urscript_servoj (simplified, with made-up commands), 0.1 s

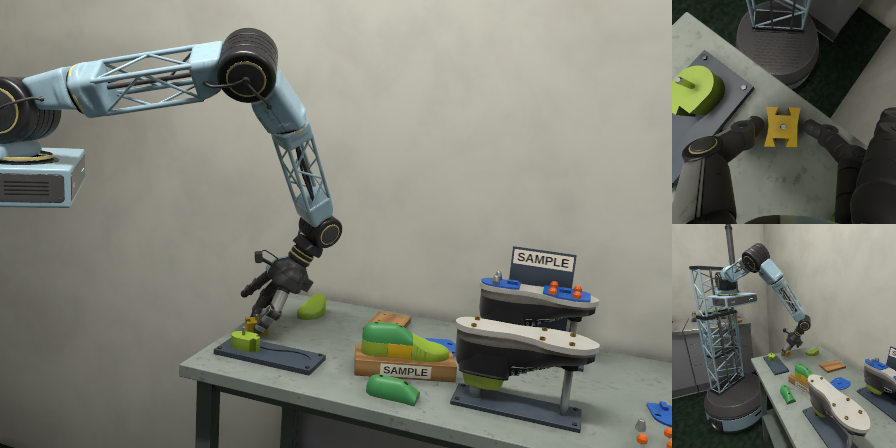R joints 23 72 32 94 144 -58 118, 591 17 32, -51 4 -86, 3 100 3, 52, tips 0 -39 175, 30 123 158, 0 37 178, -30 124 157. Torso joints 680. Camera 316 -1562 629, 27 94 -21, 96 -26 7
servoj([0.4040, 1.2536, 0.5608, 1.6491, 2.5204, -1.0068, 2.0619])
rq_move(168)
set_thumb([0.000, -0.039, 0.175])
set_index([0.030, 0.123, 0.158])
set_middle([0.000, 0.037, 0.178])
set_ring([-0.030, 0.124, 0.157])
set_torso([0.680])

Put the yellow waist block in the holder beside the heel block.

rq_move(172)
set_thumb([0.000, -0.036, 0.175])
set_index([0.030, 0.125, 0.156])
set_middle([0.000, 0.034, 0.178])
